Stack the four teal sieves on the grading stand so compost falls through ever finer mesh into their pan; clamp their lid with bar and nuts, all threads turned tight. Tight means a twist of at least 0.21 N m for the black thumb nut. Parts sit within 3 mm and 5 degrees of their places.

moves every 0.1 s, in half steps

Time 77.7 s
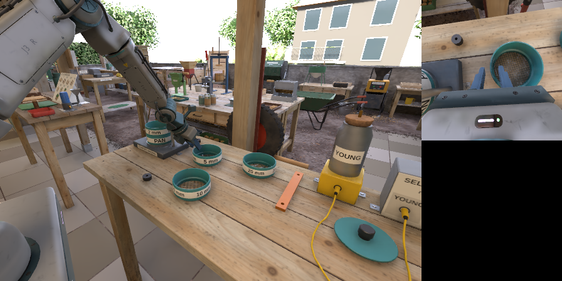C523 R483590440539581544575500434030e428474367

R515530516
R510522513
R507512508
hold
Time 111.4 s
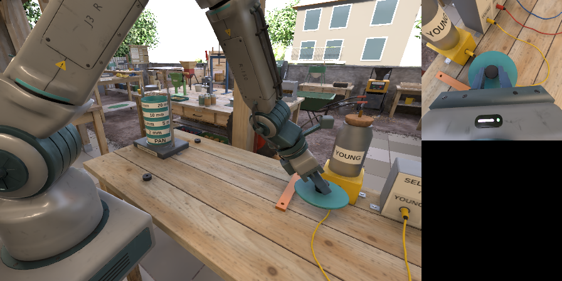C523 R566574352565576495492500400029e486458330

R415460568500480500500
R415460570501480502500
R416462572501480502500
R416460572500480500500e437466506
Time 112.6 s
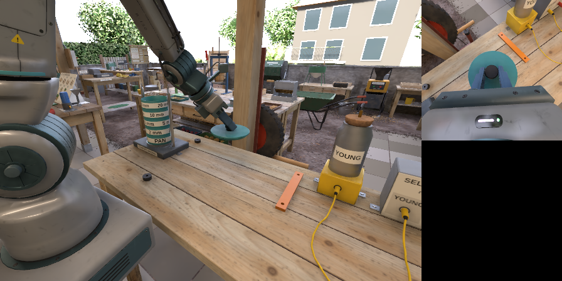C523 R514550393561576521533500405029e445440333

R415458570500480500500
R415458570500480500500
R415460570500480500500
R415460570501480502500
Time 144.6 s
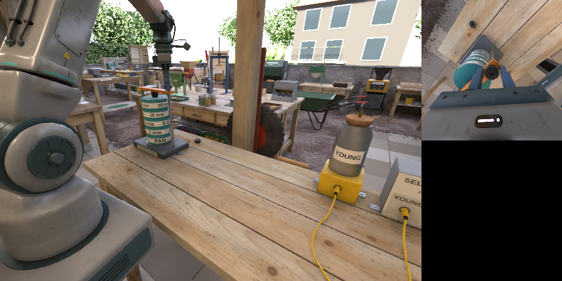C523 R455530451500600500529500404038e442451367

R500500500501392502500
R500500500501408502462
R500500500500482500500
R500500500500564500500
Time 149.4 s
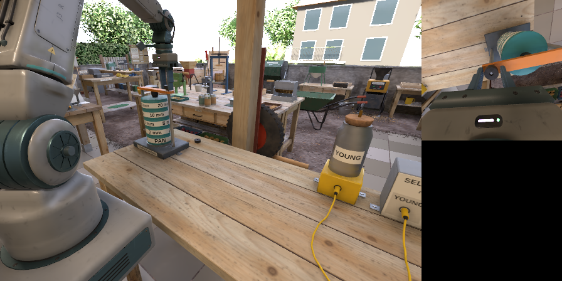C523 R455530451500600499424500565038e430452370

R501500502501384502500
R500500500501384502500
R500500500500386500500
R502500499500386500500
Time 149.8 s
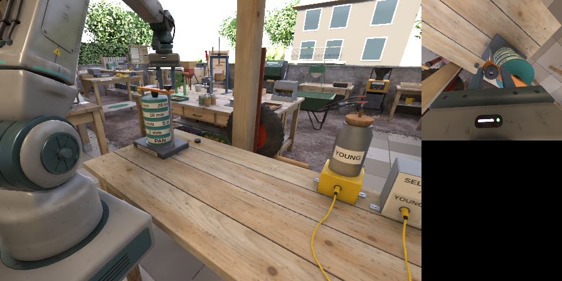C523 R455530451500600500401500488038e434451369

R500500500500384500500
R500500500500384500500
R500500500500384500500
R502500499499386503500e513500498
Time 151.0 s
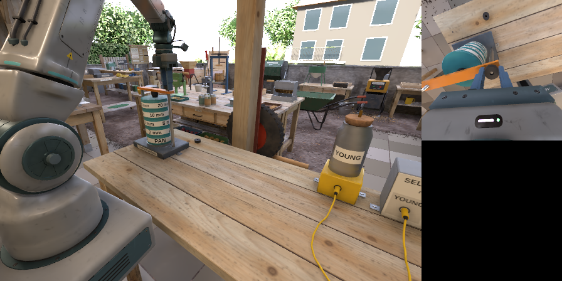C523 R455530451500600500558500419030e445451366

R500498500499608498500
R500498500499616498500
R500498500499616498500
R500498500499616498500
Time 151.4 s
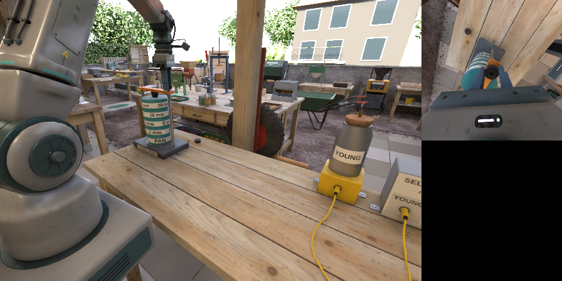C523 R455530451500600500479500402030e441451367

R500498500499616498500
R500498500500616500500
R500498500500616500500
R499498498499616498500
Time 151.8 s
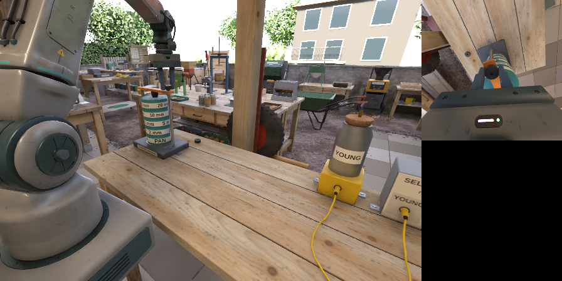C523 R455530451500600500413500450030e437451368

R499498498499616498500
R499498498500616500500e476502506
R499498498500616500500
R499498498499616498500
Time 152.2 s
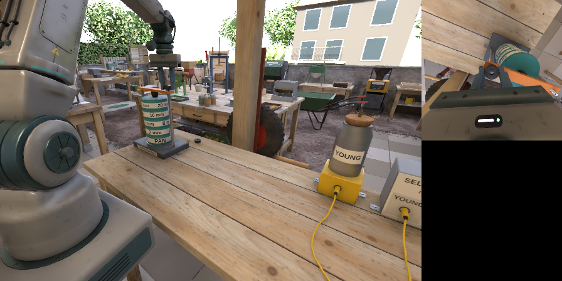C523 R455530451499600500405500531030e433451369

R497498499499616498500
R497498499499616498500
R497498499500616500500
R497498499500616500500
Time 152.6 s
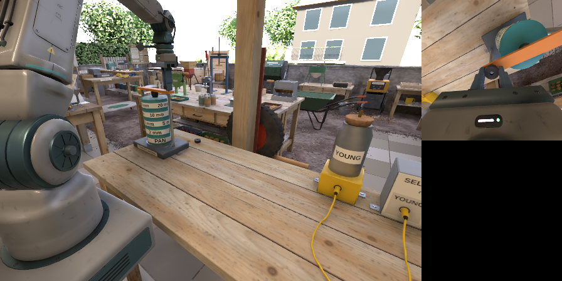C523 R456530451499600500460500591030e429452370

R497498499499616498500
R497498499499616498500
R496498501500616500500
R496496501500616500500
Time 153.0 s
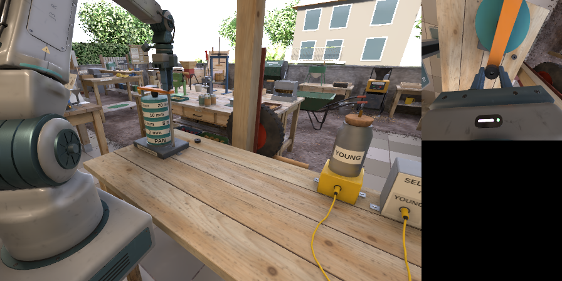C523 R456530451500600500541500591030e425452371

R496496501500616500500e471508510
R496496501500616500500
R497496502500614500500
R497496502500614500500
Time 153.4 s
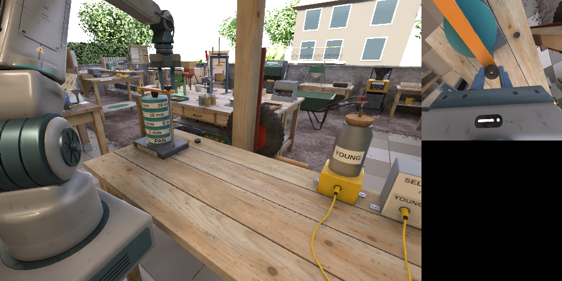C523 R456530451500600500591500541030e419454373

R497496502500616500500
R497496502500608500500
R497496502502570499500
hold
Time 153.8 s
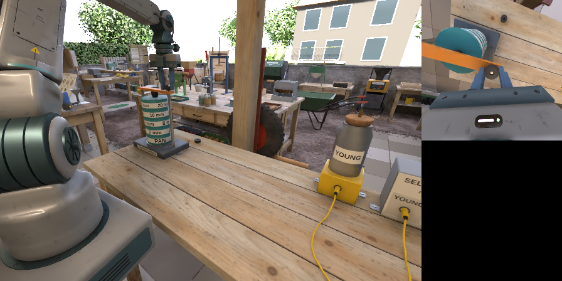C523 R456530451500600500595500470030e415456375

R497496502500504500500
hold
hold
R497496502500452500510
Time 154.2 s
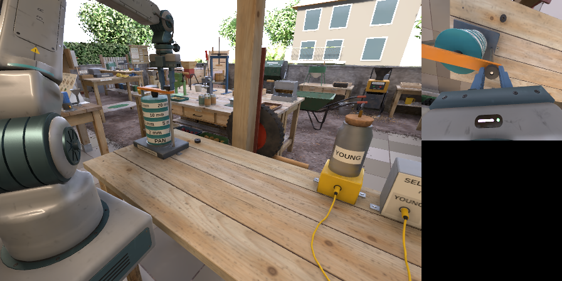C523 R456530451500600500596500471030e415456375

R497496502500406500508
R497496502501384502500
R502500499500382500500
R503500498500384500500
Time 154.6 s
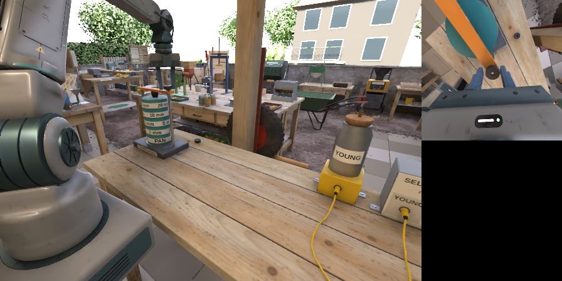C523 R455530451500600500586500551038e420454373

R500500500500384500500
R500500500501384502500
R500500500501384502500
R502500499498384501500
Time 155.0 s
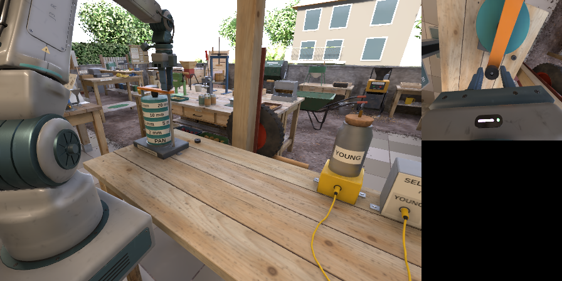C523 R455530451500600500520500598038e425452371

R500500500498384501500
R500500500500384500500e514498496
R502500499501384502500
R501500497501384502500
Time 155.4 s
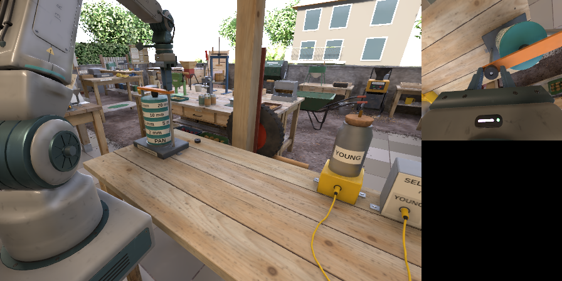C523 R455530451499600500441500580038e429452370

R500500500501386502500
R500500500500386500500
R500500500500384500500
R500500500500384500500
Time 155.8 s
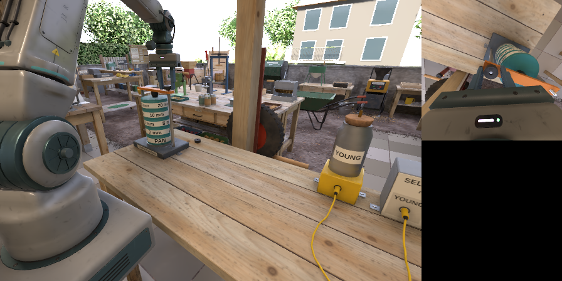C523 R455530451500600500401500510038e433451369

R502500499500384500500
R502500499500384500500
R500500500500384500500
R500500500500384500500
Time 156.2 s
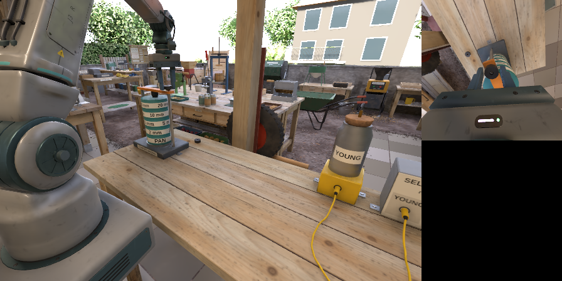C523 R455530451500600500426500433038e437451368

R500500500501384502500
R502500499499384503500
R502500499500386500500
R500500500500386500500e512498497
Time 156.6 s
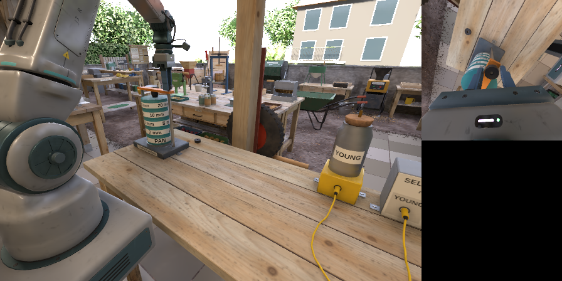C523 R455530451500600500500500400038e442451367

R500498500500384500500
R500498500501384502500
R502500499501400502462
R500500500500476500500
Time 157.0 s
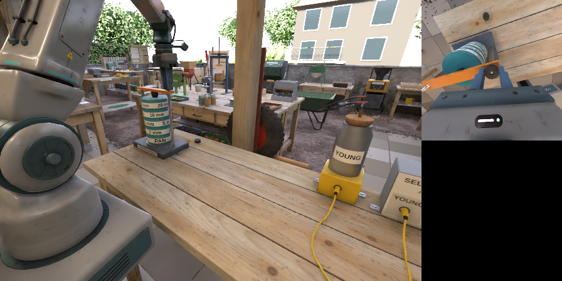C523 R455530451500600500567500426031e445451366

R500500500500562500500
R500500500500608500500
R500500500499616498500
R500500500499616498500
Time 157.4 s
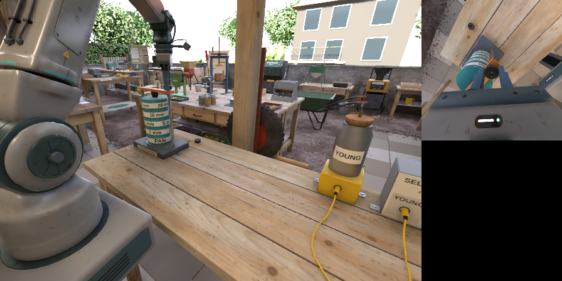C523 R455530451500600500499500400031e442451367

R500500500499616498500
R500500500499616498500
R500500500499616498500
R499500498499616498500
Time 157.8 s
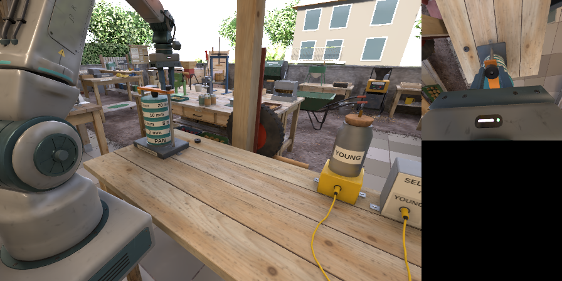C523 R455530451500600500425500434031e438451368

R499500498500616500500
R497500499500616500500e476502506
R497500499500616500500
R497500499500616500500
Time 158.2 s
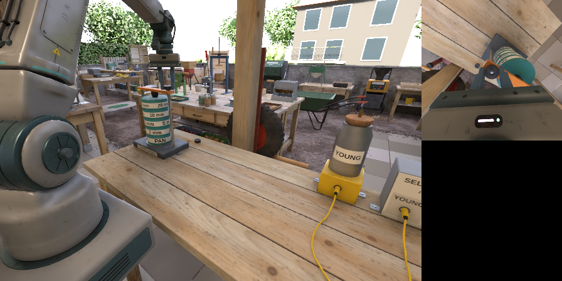C523 R455530451500600500401500511031e434451369

R497500499499616498500
R497500499497616499500
R497498499500616500500
R497498499500616500500
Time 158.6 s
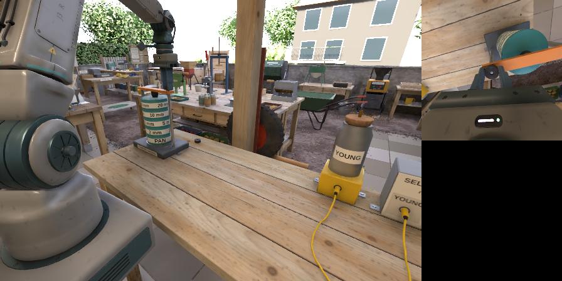C523 R455530451499600500442500581031e430452370

R497498499499616498500
R497498499499616498500
R497498499500616500500
R497498499500616500500
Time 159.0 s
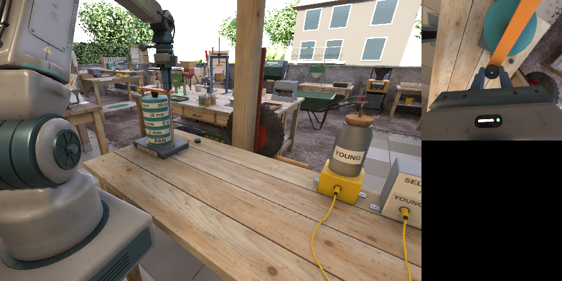C523 R456530451500600500511500599031e426452371

R497498499500616500500e471508510
R497498499500616500500
R496498501499614498500
R496498501500614500500
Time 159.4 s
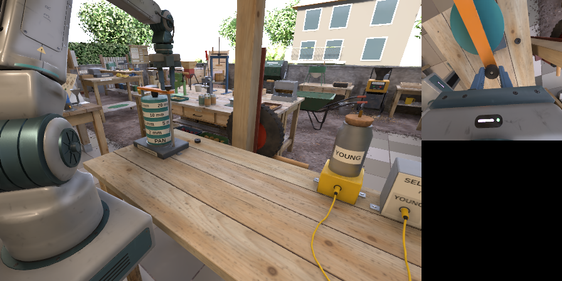C523 R456530451500600500581500558031e420454373

R496498501500616500500
R496498501500616500500
R496498501500608500500
R496498501500570500500
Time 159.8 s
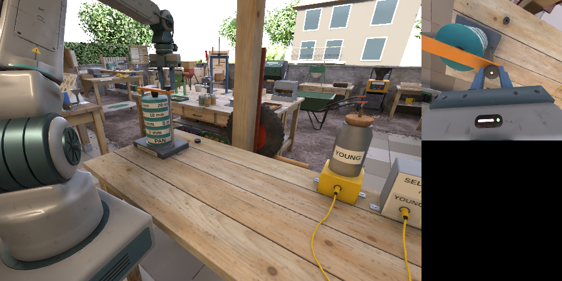C523 R456530451500600500596500474031e415456375

hold
R496496501500504500500
hold
hold
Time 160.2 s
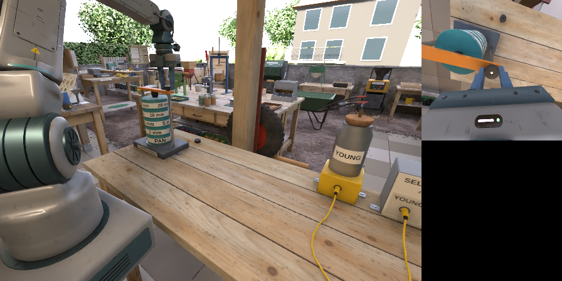C523 R456530451500600500595500468031e414456375

R496498501500456500510
R496498501500412500507
R502498499500392500500
R503500501500390500500
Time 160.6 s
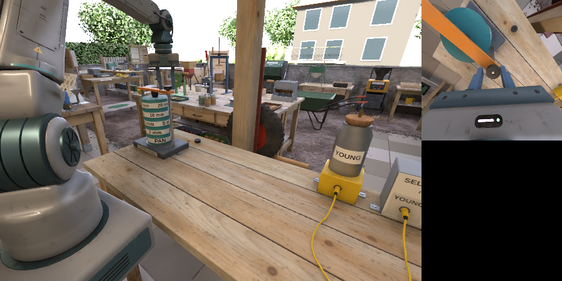C523 R455530451500600500596500527038e418454373

R501500502500392500500
R500500500500392500500
R502500499501392502500
R502500499499392503500
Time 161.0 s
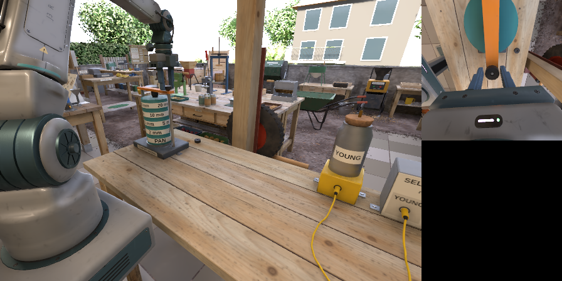C523 R455530451499600500549500587038e423453372

R502500499498392501500
R500500500500392500500
R500500500501394502500
R501498497501394502500
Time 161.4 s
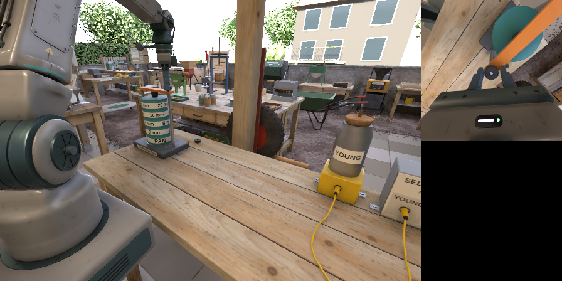C523 R455530451499600500474500597038e428452371

R502498499500392500500e512496497
R500500500500392500500
R500502500500392500500
R502500499500392500500
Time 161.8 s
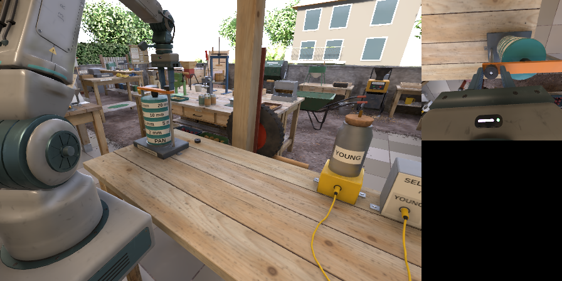C523 R455530451500600500414500551038e431451370

R502498499500392500500
R500500500501392502500
R500502500499392503500
R500500500500392500500
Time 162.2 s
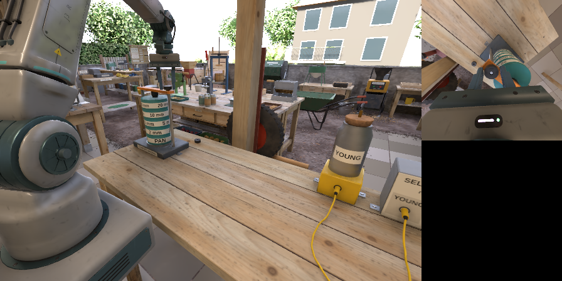C523 R455530451499600499403499475038e435451369

R500500500500392500500
R500500500500394500500
R502500499500394500500
R502500499501406502462
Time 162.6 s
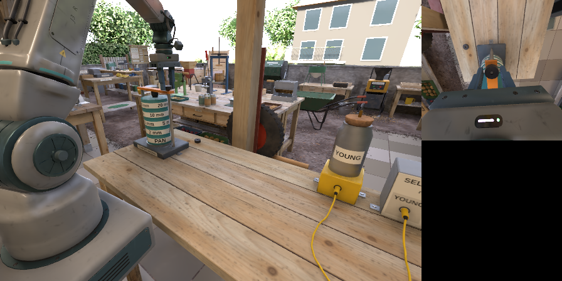C523 R455530451500600499447500415038e439451368

R499498498500478500500
R500500500500556500500
R500500500500598500500
R499500498500606500500
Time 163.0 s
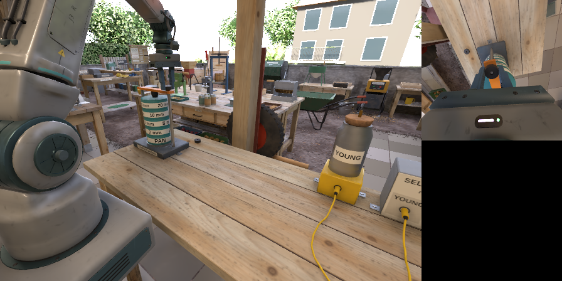C523 R455530451500600500420500440030e438451368

R499498498499606498500e476502506
R499498498499606498500
R499498498499606498500
R497498499499606498500
